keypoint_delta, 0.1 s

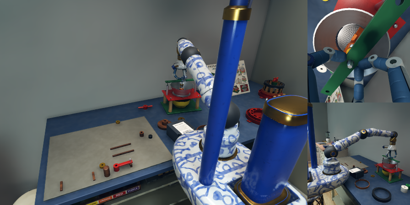R 190 479 1241, 2 100 0, -30 1 96, 17, tips 0 -32 133, 4 6 132, -9 6 129. Base. Camera 686, 0 47 88, 100 0 0

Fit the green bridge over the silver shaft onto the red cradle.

R501503500496500514505499486t500510496i494487491m506497495 B500500500
